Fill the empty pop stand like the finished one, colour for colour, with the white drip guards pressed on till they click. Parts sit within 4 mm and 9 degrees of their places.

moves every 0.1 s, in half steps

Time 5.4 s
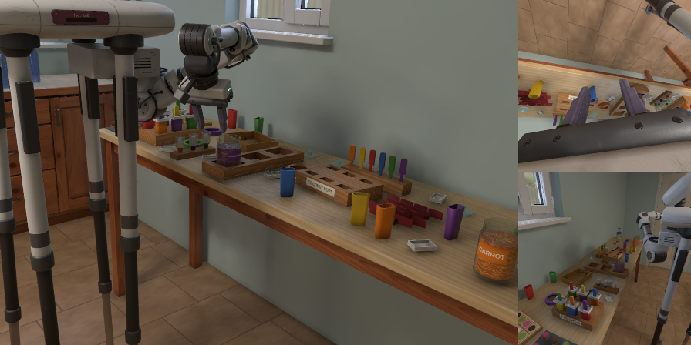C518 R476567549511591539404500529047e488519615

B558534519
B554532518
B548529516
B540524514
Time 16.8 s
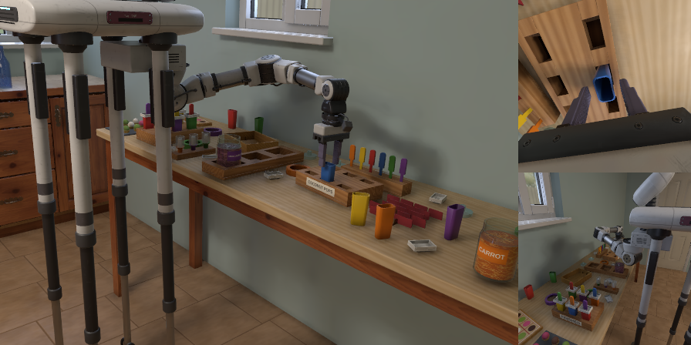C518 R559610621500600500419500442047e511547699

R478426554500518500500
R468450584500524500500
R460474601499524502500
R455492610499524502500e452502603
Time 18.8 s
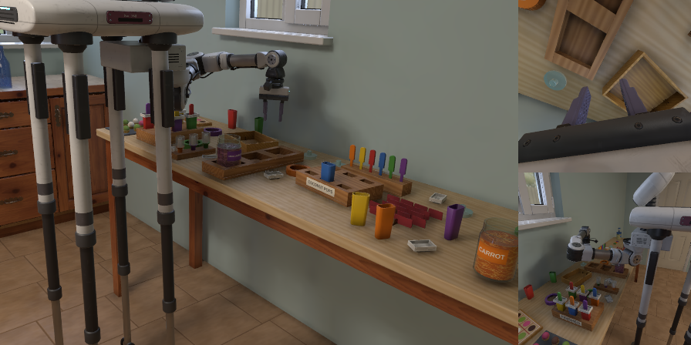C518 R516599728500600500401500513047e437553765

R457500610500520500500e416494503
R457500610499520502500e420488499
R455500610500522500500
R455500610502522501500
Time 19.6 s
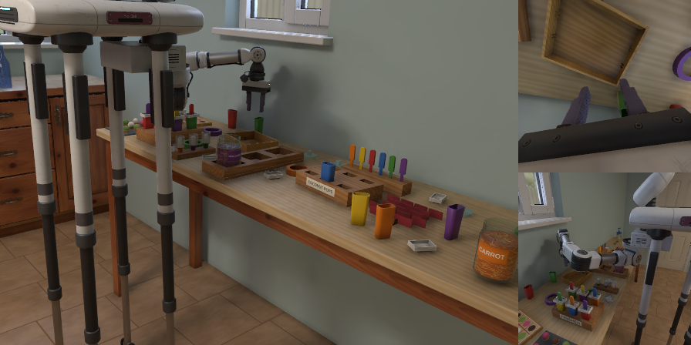C518 R499599773500600499409500541047e411555765

R471504613502524501500
R499516606502516501500
R524528596
R535544566
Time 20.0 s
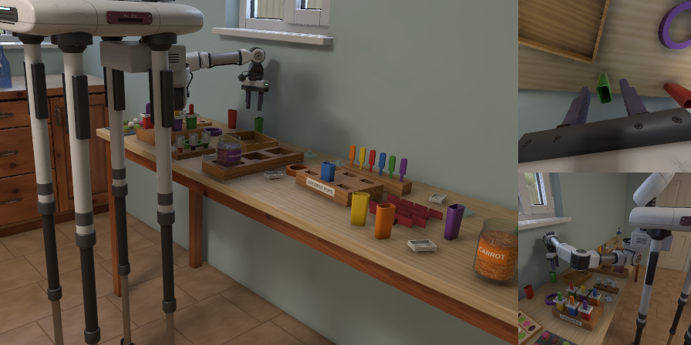C518 R500602794499600499413500549047e413555765

R525552535
R514538512
hold
R503502499501500498500
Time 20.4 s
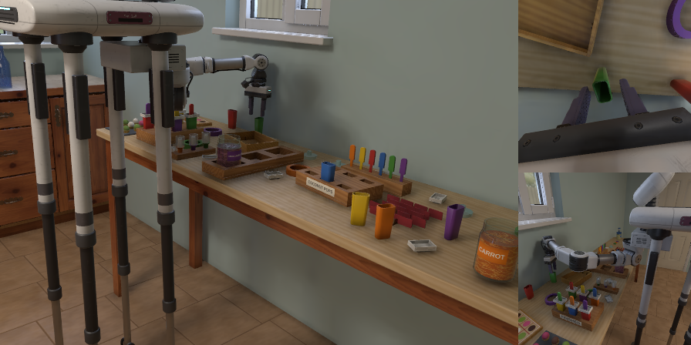C518 R502609796499600500413499549047e417558766

hold
hold
R512508508500496500500
R521518517500494500500
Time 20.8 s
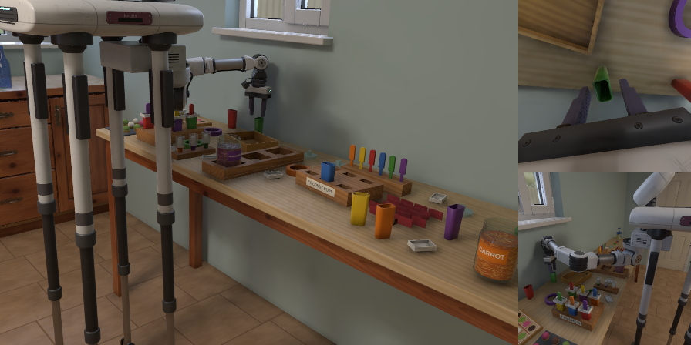C518 R503610797500600500412500548047e417559767

R520534514
R508542506500498500500
R500540500
R500532500
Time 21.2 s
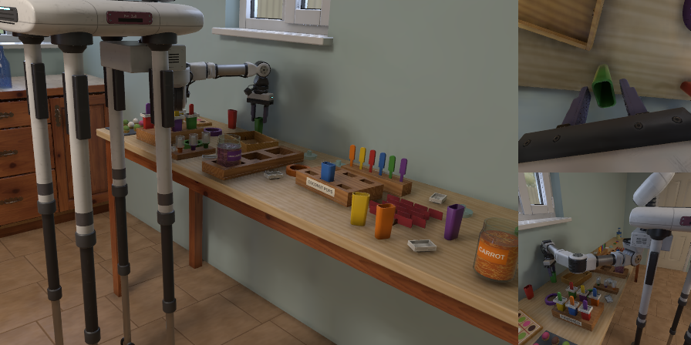C518 R505617798500600500411500546047e420562767

R500518500
R500508500
hold
R500500500500500500476
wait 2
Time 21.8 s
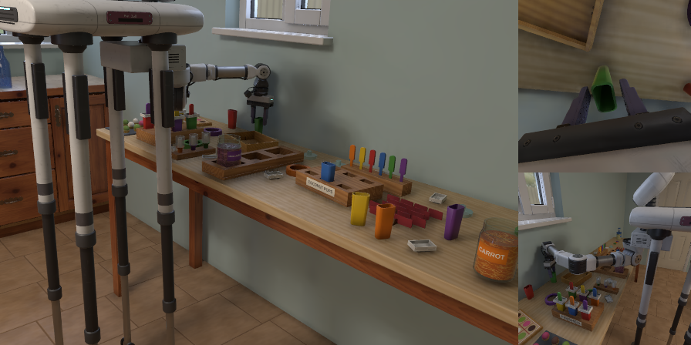C518 R505619799500600500411500546047e420564767

R500500500
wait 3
R500500500500500500494
hold
hold
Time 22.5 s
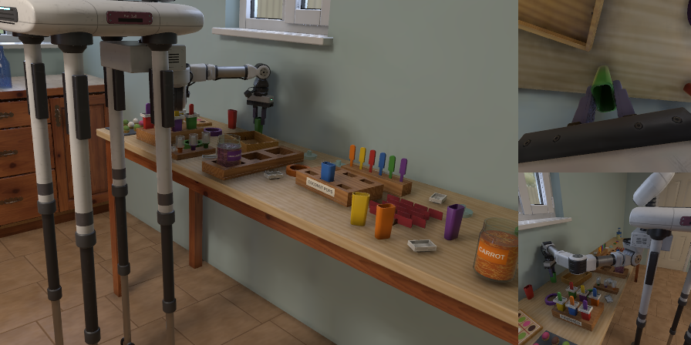C518 R505619798500600500411500546027e420564767

R500470500
R498436499
R486410487
R471406473
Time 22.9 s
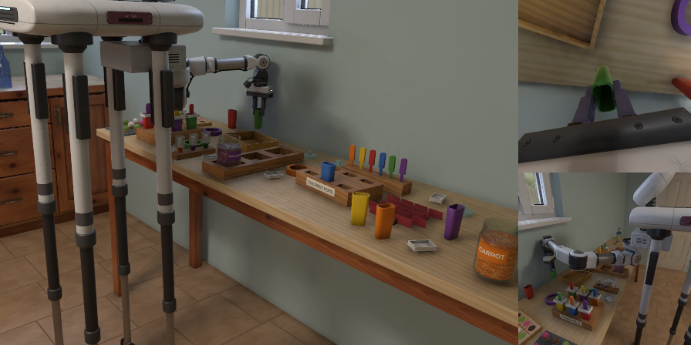C518 R504609798500600500411500546027e419558767

R454412457500498500500
R449420449500494500500
R469420445499488502500
R503418444499482502500
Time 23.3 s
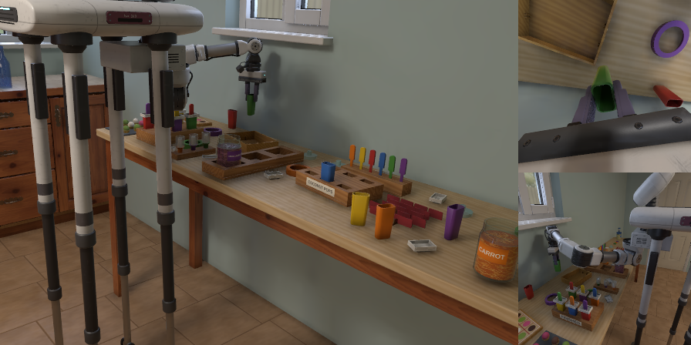C518 R496589787500600501409500541027e410549764

R533438427499478502500
R549468408500476500500
R555490398498476499500
R557496397498478499500
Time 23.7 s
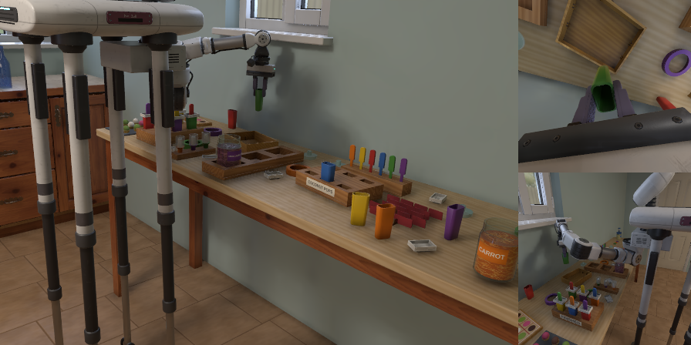C518 R504583771500600500404500528027e416542763

R557500397500480500500
R555500396500480500500
R555500396500480500500
R555500396498480499500
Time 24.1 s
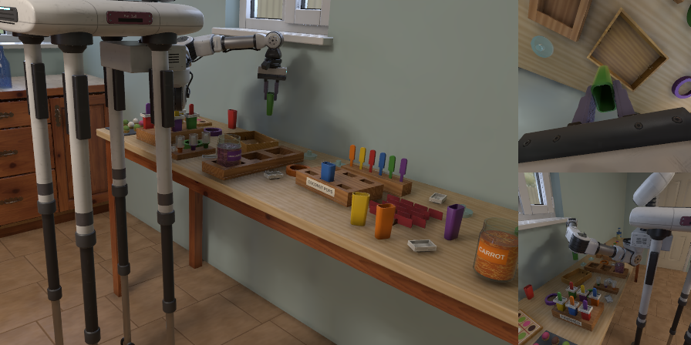C518 R517583748499600500401499512027e427538762

R558500395499480497500
R555500396500480500500
R555500396500480500500e584502488
R555500396500480500500e589508486
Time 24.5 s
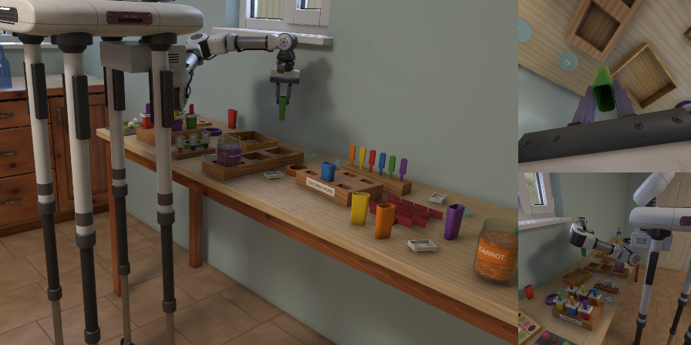C518 R526583729499600500400499500027e442535759

R557500397501480498500
R557500397501480498500
R556500394499480497500e595510466
R555500396498480499500e594516463
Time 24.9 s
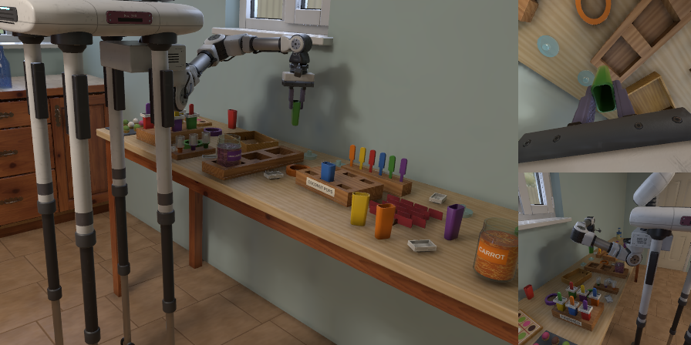C518 R538583708500600500401500486027e460535753

R557500397500480500500e592506454
R557498397501480498500e584488441
R558498395501480498500
R557500397499480497500
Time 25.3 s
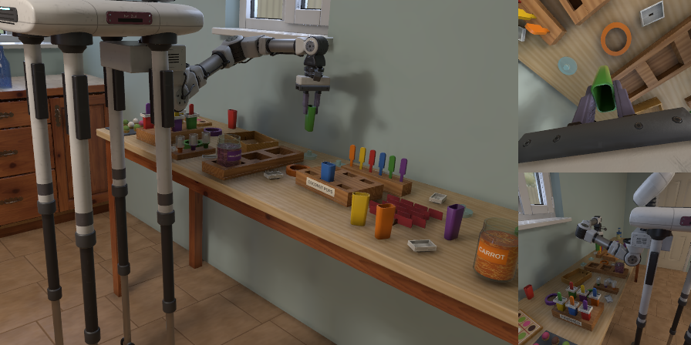C518 R549583687499600500404499472027e478534742

R557500397499480497500e585518430
R555502396501480498500e583524427
R555510398500478500500
R555522402500476500500
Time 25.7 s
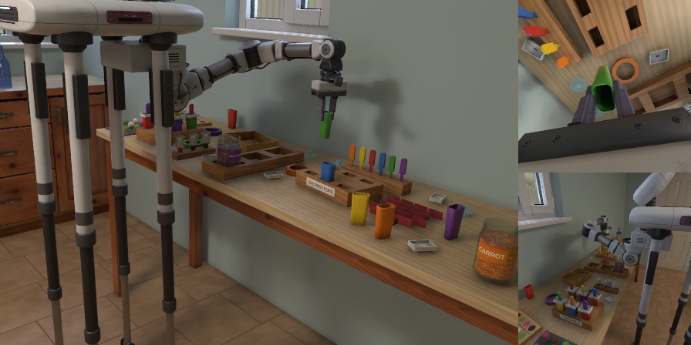C518 R561584663499600500410499456027e495537727

R547548414499476497500
R538570432499476497500
R521578461499480497500
R511570483500486500500
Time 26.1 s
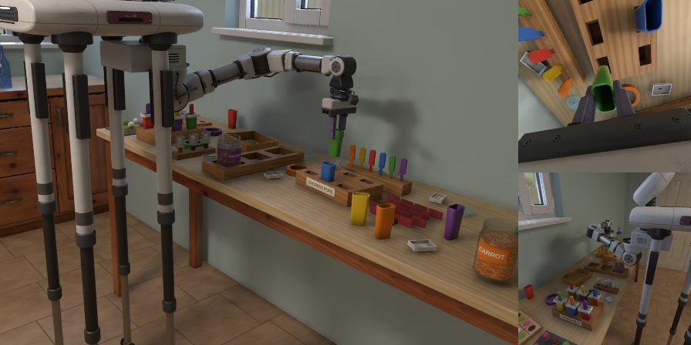C518 R568597651500600500418500443027e504542715

R502542496500492500500
R500516500
hold
hold
hold
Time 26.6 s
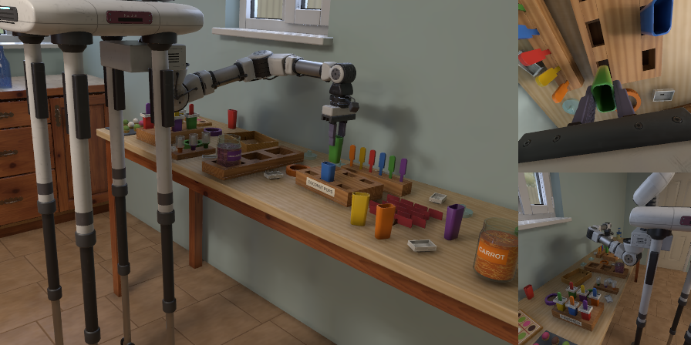C518 R568601651500600500419500441027e504545715

R503508499
R503518499
R503534499
R500546500
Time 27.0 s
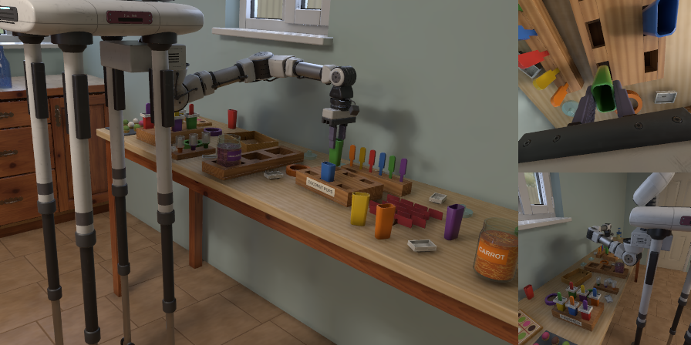C518 R568605651499600500419500441027e505546715

R500550500
R500546500
R500536500
R500526500500502500516
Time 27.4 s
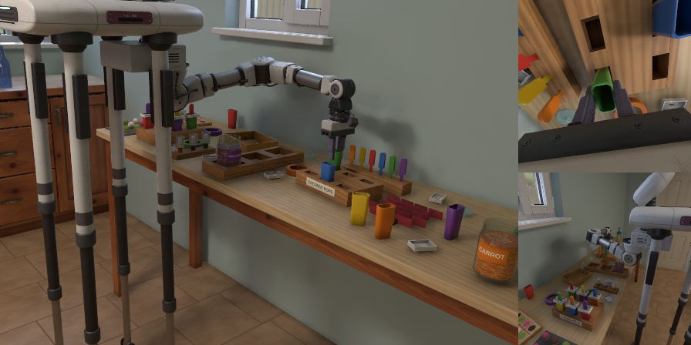C518 R568613651499600500419500441027e506551716

R500514500
hold
R500500500
hold
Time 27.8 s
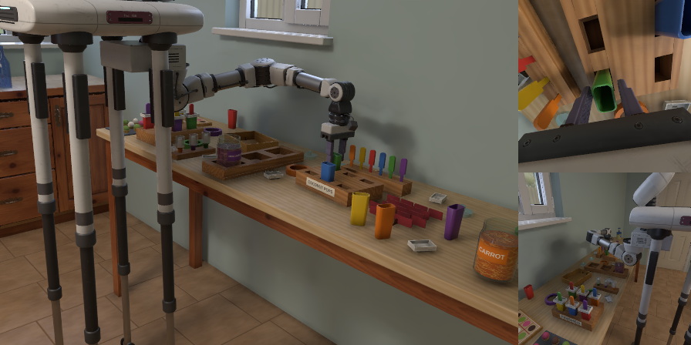C518 R568616650499600500419500442043e506552716

hold
hold
hold
R500468500500500500522
R498438504500502500500
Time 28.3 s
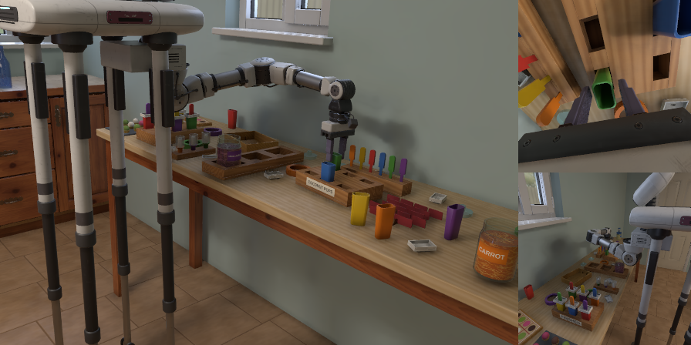C518 R568614651499600500419500442043e506551716

R489416522500514500500
R478422545504526502500
R465444572504536502500
R455468587506538501500
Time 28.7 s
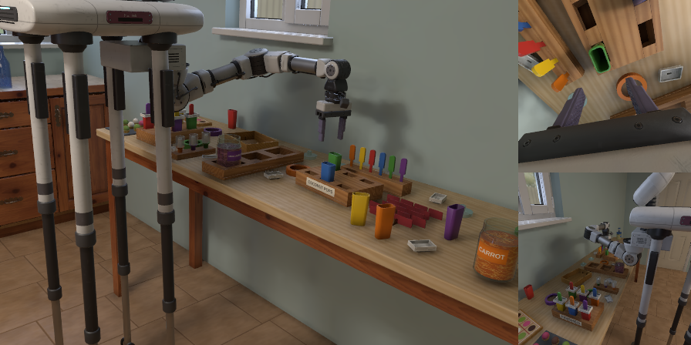C518 R565599658499600502411500455065e501544722

R449488600506538501500
R447496603504536500500
R447500608504534502500
R447500608504532502500
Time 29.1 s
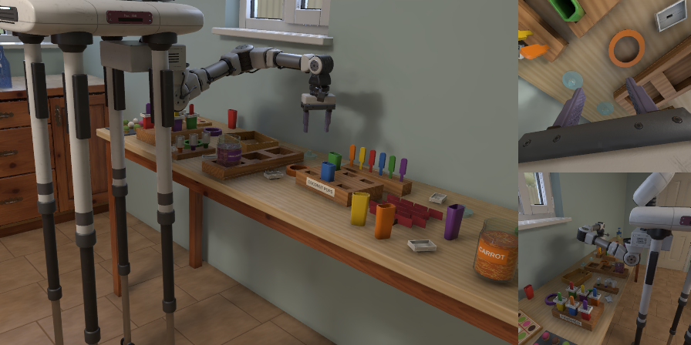C518 R553597682501600506402502482065e487542738

R445500607504532502500
R445502607504532500500
R445500607504532500500
R445500607506532501500
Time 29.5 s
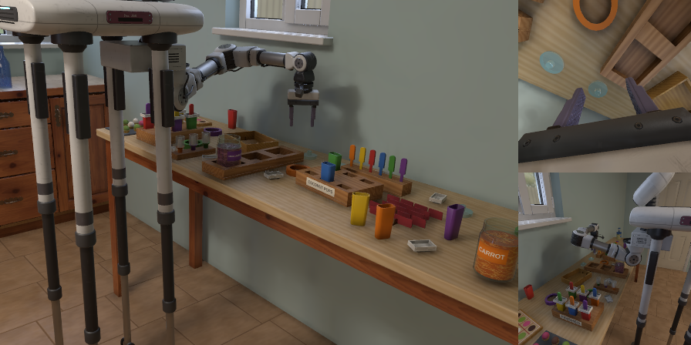C518 R542597704504600508400503505065e470543752

R446500605505534503500
R448502606504534502500
R448500606504532502500
R447500608504532500500
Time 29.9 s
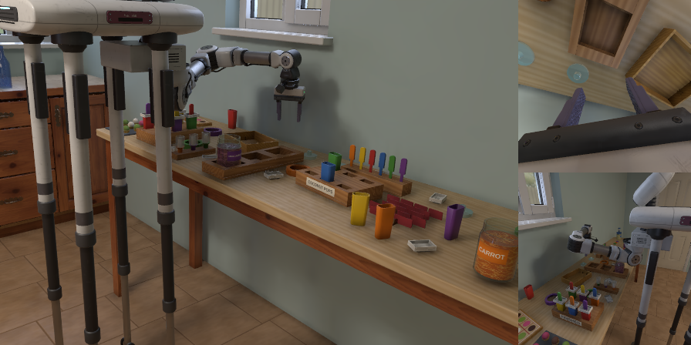C518 R532597726505599510404502527065e451546761

R445500607504534500500
R448500606504534500500
R448500606504532500500
R448500606504532500500
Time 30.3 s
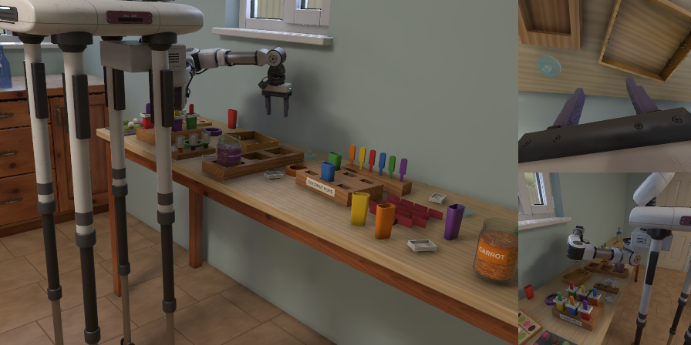C518 R521597747509599511413502549065e432549765

R448500606504532500500
R450500602504532500500
R458500586504528500500
R467500568504522502500
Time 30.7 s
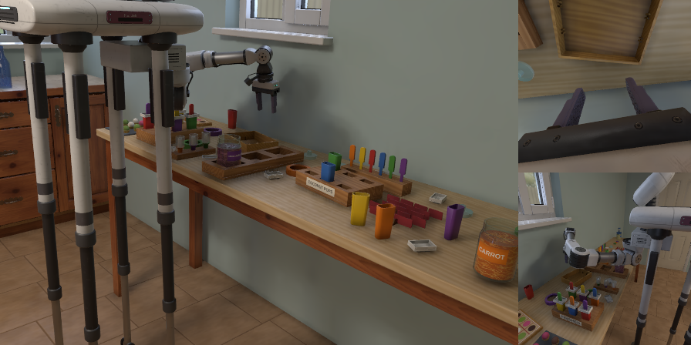C518 R512597766512599512425501566065e417553766

R482500538502512501500e480512499
hold
R500500500
hold
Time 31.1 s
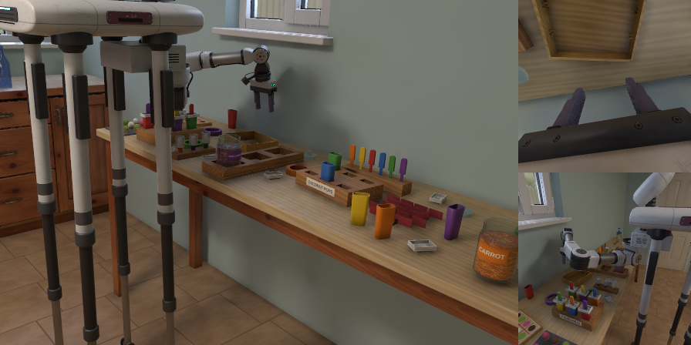C518 R510597770512599512427500568065e414555766

hold
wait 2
B500502500
B499507500
B499513500
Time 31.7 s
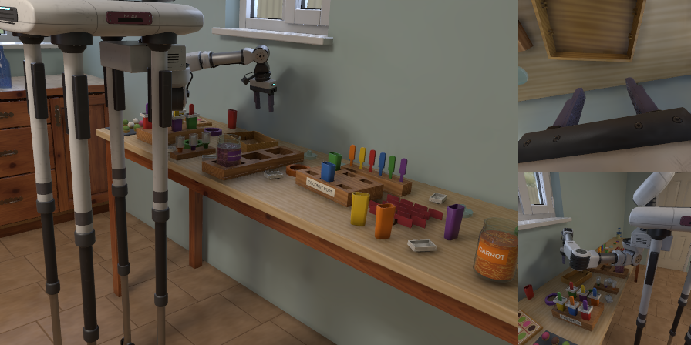C518 R510597770511599512427500568065e413555766

B499518499
B500523499
B499528499
B499532500
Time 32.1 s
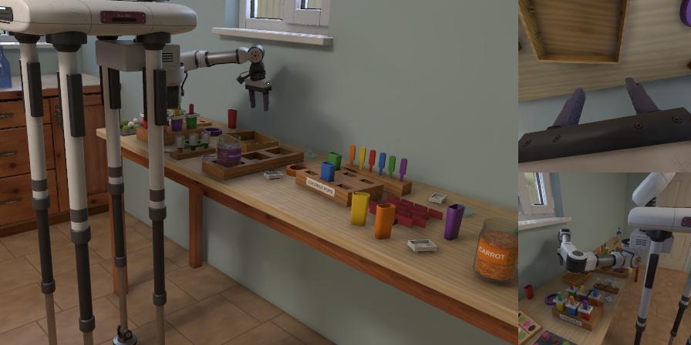C518 R505597775512599512427500568065e407555772

B499536499
B499539499
B499542499
B498544499
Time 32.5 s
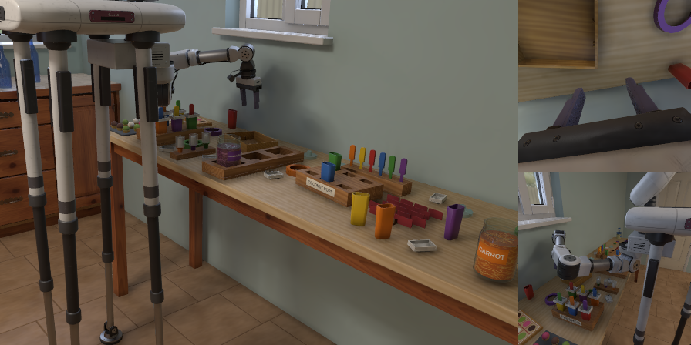C518 R495597785512599512427500568065e397555783

B498546499
B498546499
B499546499
B499546499
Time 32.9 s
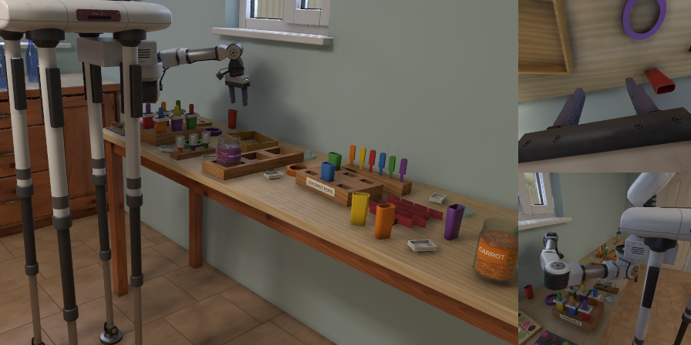C518 R482597798512599512427500569065e384555796

B499545499
B499543499
B499540499
B499537499
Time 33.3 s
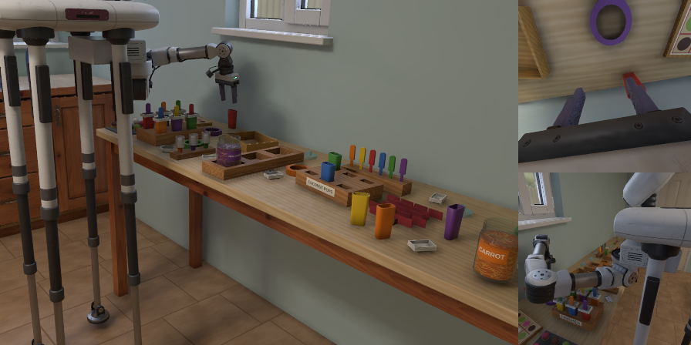C518 R469597812512599512428500569065e373555809

B498534499
R500500500 B499530499
B499525499
B500520500
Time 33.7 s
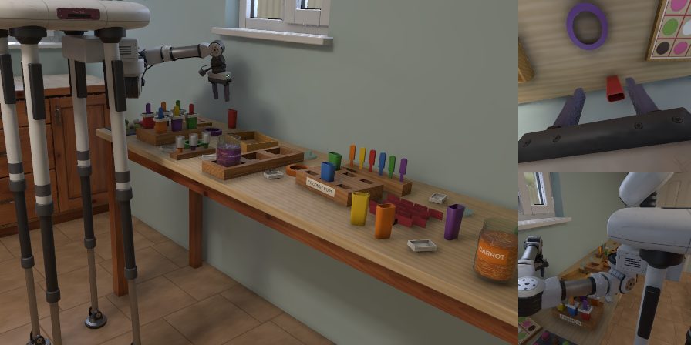C518 R460597821512599512428500569065e364555818

B499515500
B500510500
hold
hold
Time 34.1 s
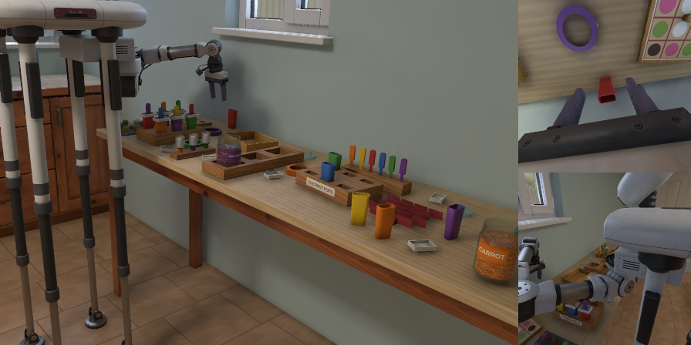C518 R457597824512599512428500569065e361555821

hold
hold
hold
hold
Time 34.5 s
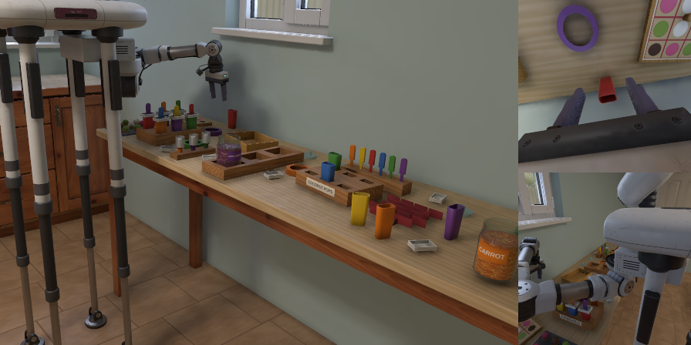C518 R458597824512599512428500569065e361555821

hold
R525504521
R550510544500498500500
R571524559500496500500
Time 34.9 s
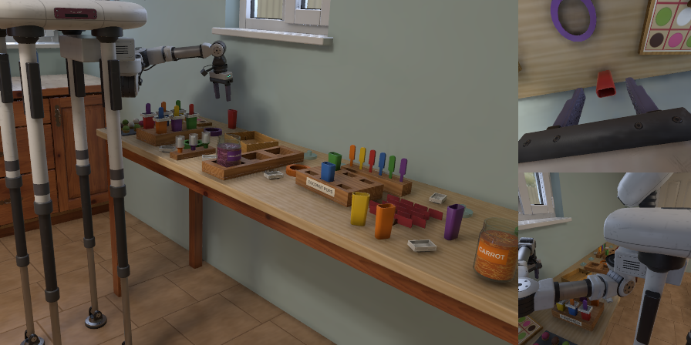C518 R462598828512599512427500569065e366555822

R571536559
R554548544501496498500
R532552527
R513536511
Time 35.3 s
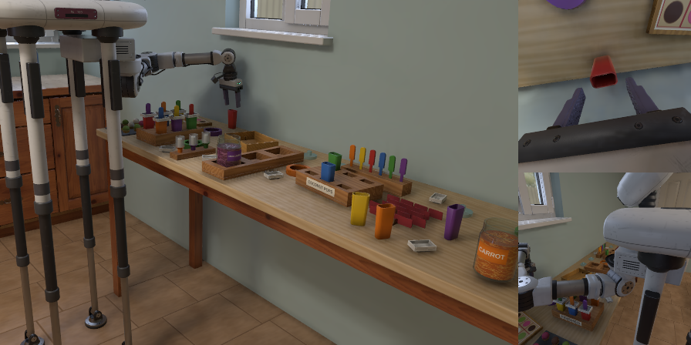C518 R473608837511599512426500567065e376559822

hold
R500500500
R500500500
hold
R498502499
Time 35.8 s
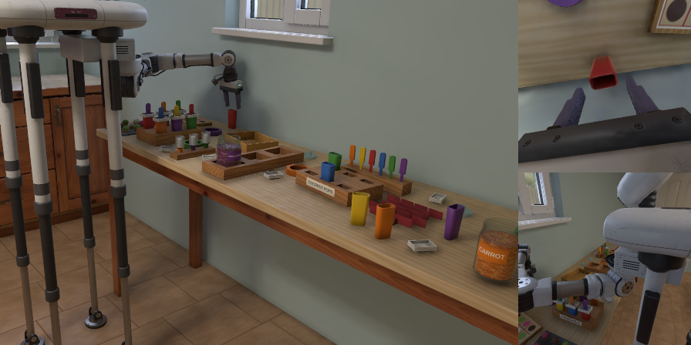C518 R474609837512599512426500567065e376560822

R497502496500502500500
R498516495
R500536496500502500500
R498548499
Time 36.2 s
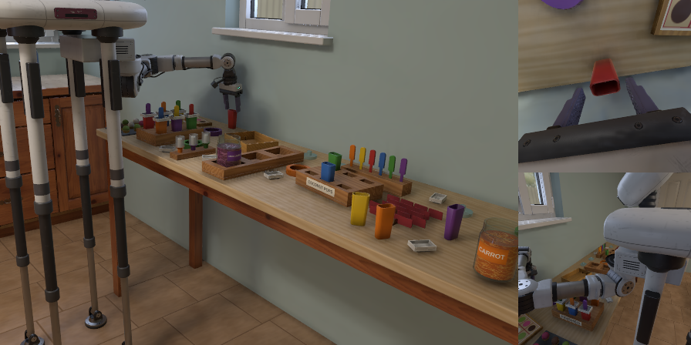C518 R473612836512599512426500568065e376562823

R497544501
R500528500
R500514500
hold
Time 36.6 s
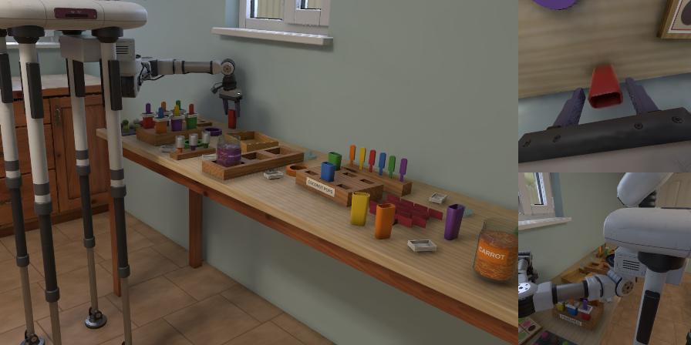C518 R473619837512599512426500568065e376565823

hold
R500500500500500500476
hold
hold
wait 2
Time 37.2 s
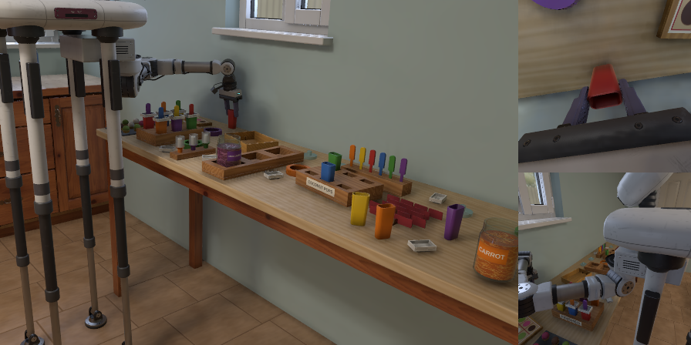C518 R473619837512599512426500568046e375565823

hold
hold
R500500500500500500494
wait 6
R500470500
R498438499
R488414488
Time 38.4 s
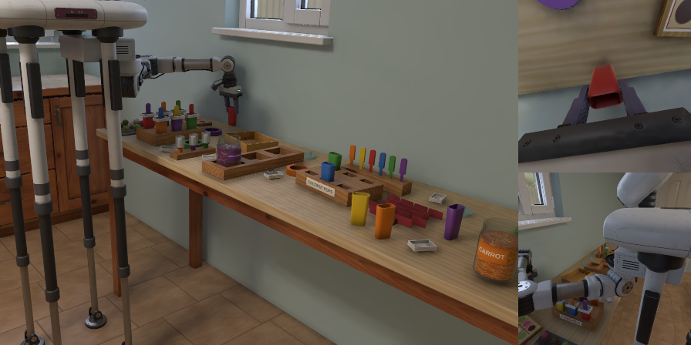C518 R473613837512599512426500568046e376562823

R473410473
R454418457e462464495
R446426447499502502500
R462422450499504502500
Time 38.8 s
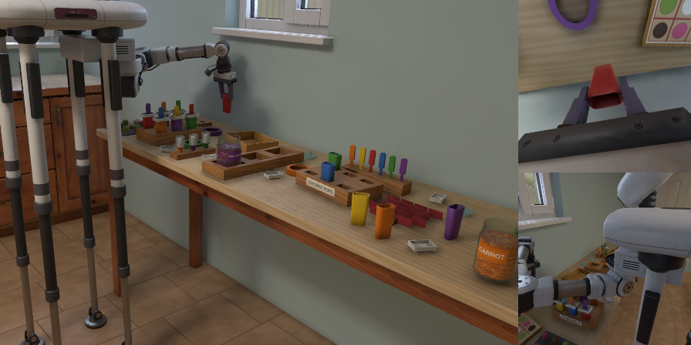C518 R467598831512598513426500568046e369554822

R491412455499506502500
R519428438499506502500
R538456414500506500500
R547482399500508500500
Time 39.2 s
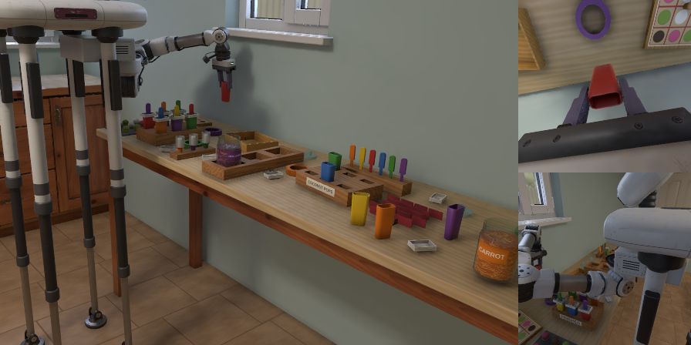C518 R467582816512599512429500571046e372546820

R548492397500508500500
R546498396500506500500
R546500396500506500500
R547500394498506499500
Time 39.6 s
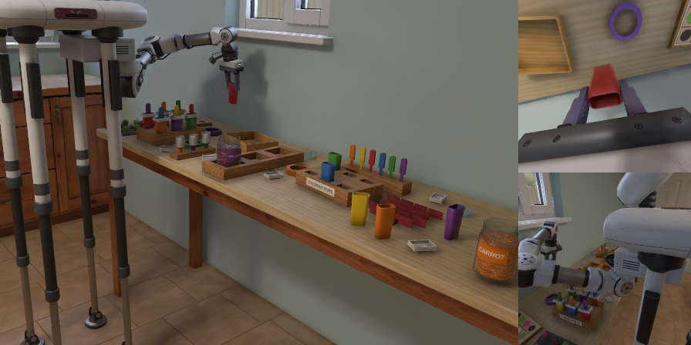C518 R476581795512599512433499574046e385542818

R548500397498506499500
R548500397498506499500
R548500397500506500500
R548500397500506500500
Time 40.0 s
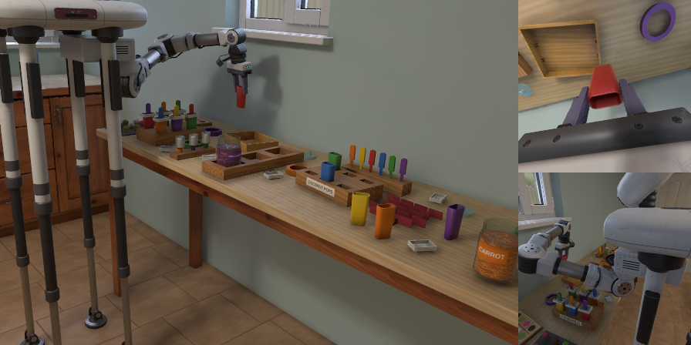C518 R485581777513599511436500577046e401539813

R548498397501506498500
R546500396499506497500
R545500399498506499500
R539500416500506500500
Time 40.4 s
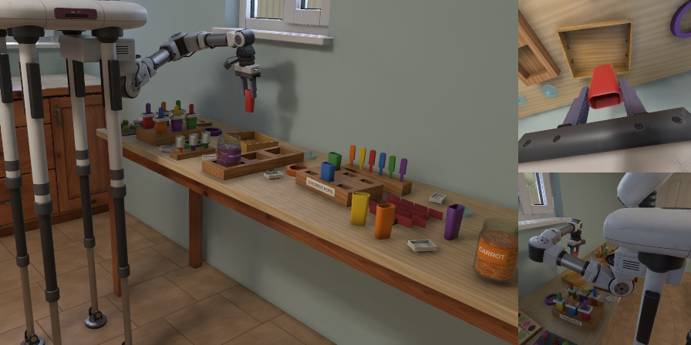C518 R494581756514599510439500579046e417537804

R530498434
R516498463
R506500487498502499500
hold
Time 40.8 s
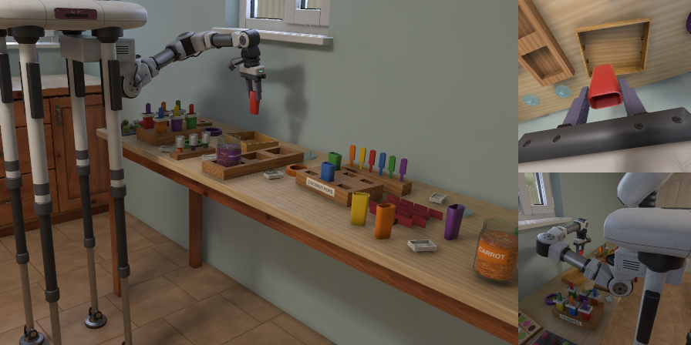C518 R499581744514599510441500580046e424536798

R499500502
hold
hold
hold
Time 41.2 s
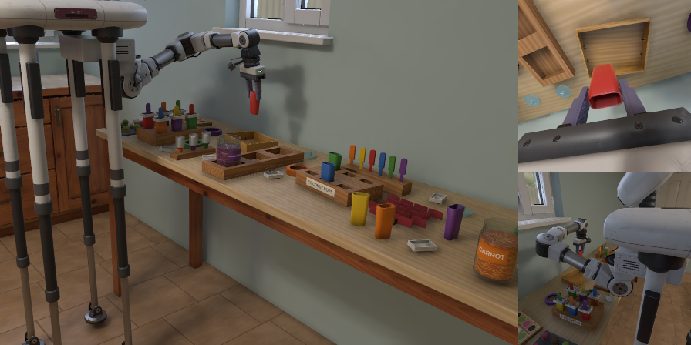C518 R499581744514599510441500581046e424536799

B500498500
B499496500
B498492500
B497489500
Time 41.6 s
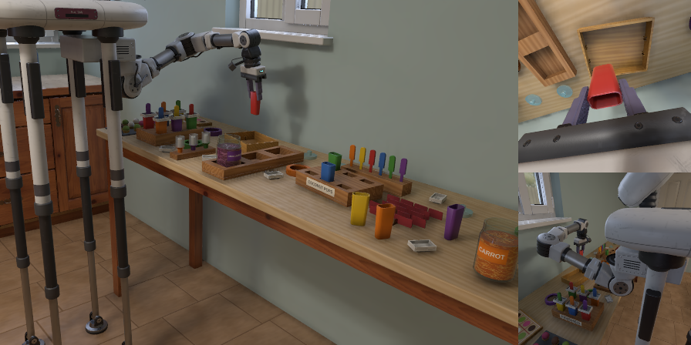C518 R500581743514599510441500581046e424536797

B496486500
B495483500
B495480500
B494477500
